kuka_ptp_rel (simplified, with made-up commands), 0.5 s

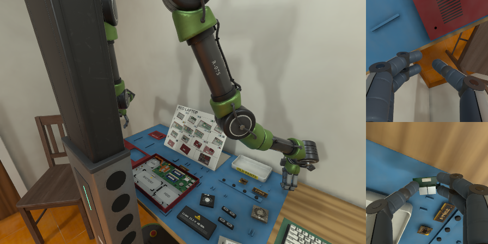R joints 39 19 51 43 -60 93, 502 -479 55, 0 0 -100, -88 -48 0, 26, tips 0 -21 146, 12 23 147, -12 23 147. L joints 51 2 82 -40 -91 -79, 264 560 107, 0 0 -100, -87 50 0, 15, tips 0 16 146, 12 -16 147, -12 -16 146. Torso joints 838. Base. Camera -275 -534 652, 67 61 -41, 67 -74 0

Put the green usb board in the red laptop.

R: PTP_REL {A1 3.87, A2 2.99, A3 -4.53, A4 -5.24, A5 -18.78, A6 -24.78}
R: GRIP(11.3)
L: GRIP(15.1)
